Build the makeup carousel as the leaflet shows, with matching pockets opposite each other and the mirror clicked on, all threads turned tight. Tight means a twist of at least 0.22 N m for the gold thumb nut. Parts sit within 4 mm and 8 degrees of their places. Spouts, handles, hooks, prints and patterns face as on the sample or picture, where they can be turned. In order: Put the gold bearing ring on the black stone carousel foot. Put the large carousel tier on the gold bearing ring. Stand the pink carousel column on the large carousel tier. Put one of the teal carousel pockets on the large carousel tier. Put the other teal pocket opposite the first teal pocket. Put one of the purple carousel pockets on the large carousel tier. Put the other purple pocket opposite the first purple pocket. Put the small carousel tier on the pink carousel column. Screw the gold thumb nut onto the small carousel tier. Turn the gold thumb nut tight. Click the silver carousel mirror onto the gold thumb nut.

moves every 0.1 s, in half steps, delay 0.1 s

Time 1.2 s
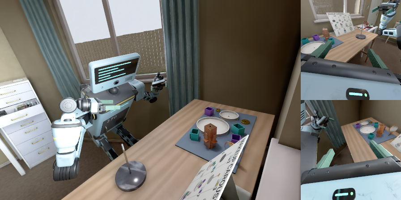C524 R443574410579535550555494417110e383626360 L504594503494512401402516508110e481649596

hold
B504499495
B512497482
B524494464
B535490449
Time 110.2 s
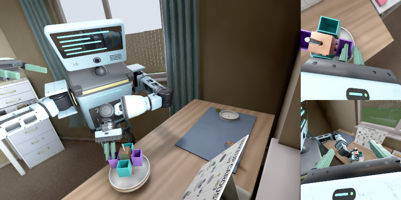C524 R396514364594535502505494400110e316566353 L441618358504584446400503497018e509575419

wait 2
L500478500
L498452501e502468496
L491426501e493452490
L490416507500498500500
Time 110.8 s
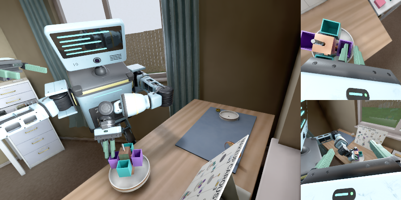C524 R396514364594535502505494400110e316566353 L441611358504584446400502497018e508570418

L524438522500492500500
L567474538500486500500
L594500546500482500500
L601510548500482500508
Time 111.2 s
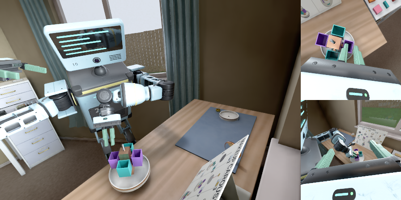C524 R396514364594535502505494400110e316566353 L448600364507584446401502490018e517566423

L600516547499484498500e574508565
L598516548499484498500e571506572
L598514548500482500500e568506577
L600514547500482500500
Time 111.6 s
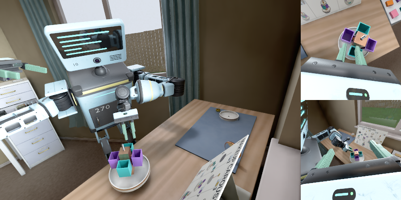C524 R396514364594535502505494400110e316566353 L470603374514583447403502477026e532568439

L600514547500482500500
L598514548500482500500
L598514548500482497500e545502593
L598514548500482497500e541498598
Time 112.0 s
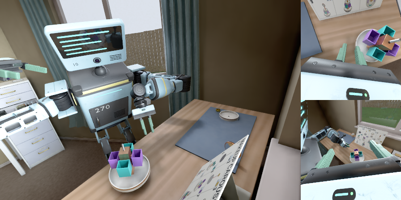C524 R396514364594535502505494400110e316566353 L491606384521583449406502465026e544570458

L598512548500482500500e531502601
L598514548500482500500e526502605
L600514547499482498500e519498605
L598516548499484498500e510494599
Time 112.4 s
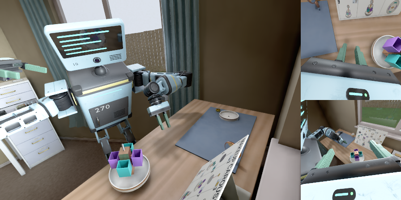C524 R396514364594535502505494400110e316566353 L513609395528583452412502453026e550570481

L598512548500484500500
L599512549500482500500
L599512549500482500500
L598514548499482498500
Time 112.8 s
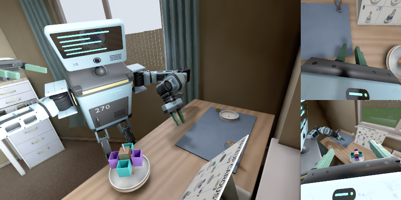C524 R396514364594535502505494400110e316566353 L534612405534583455419502442026e550569501

L598514548499482498500
L598514548500482500500
L598512548500482500500
L599514549499482498500
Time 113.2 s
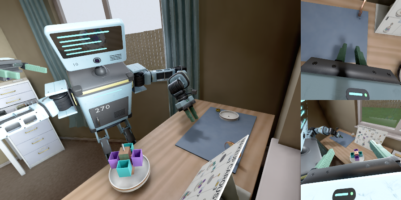C524 R396514364594535502505494400110e316566353 L555615416539583460427502432026e547567515

L598512548499484498500
L599512549499484498500
L598512548499482498500
L597514549500482500500
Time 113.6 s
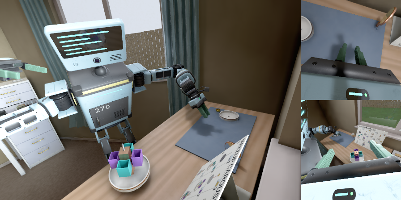C524 R396514364594535502505494400110e316566353 L577618427545582464436502423026e544565523

L597514549500482500500
L598514548499482498500
L598514548499482498500
L597514549499484498500
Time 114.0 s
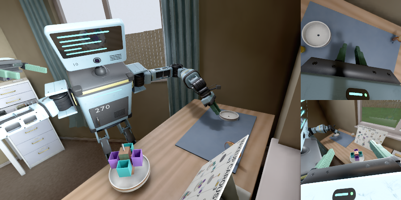C524 R396514364594535502505494400110e316566353 L598621437549582470447501415026e543565524

L590520546500484500500
L578526540500486500500
L549534524499490498500
L520536510e506502491
